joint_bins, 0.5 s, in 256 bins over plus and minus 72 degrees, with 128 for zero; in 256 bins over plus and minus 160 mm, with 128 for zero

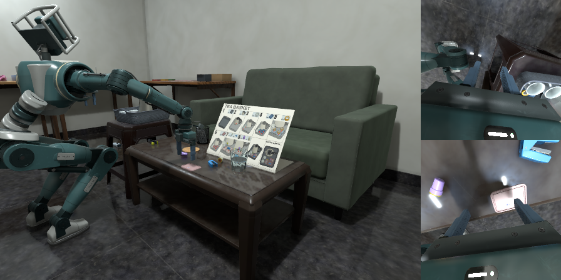R joints 64 95 -94 75 -78 62 -9, 283 -660 448, 0 1 -100, -25 -97 -1, 98. L joints 85 63 -73 126 95 -101 -35, 359 241 637, 0 0 -100, 99 -15 0, 45. Torso joints 19. Base. Camera -555 -1354 817, 81 53 -26, 55 -84 -1

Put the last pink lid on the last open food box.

124 122 125 108 140 126 104 228 128 128 128 128 128 128 128 105 127 128 128 128
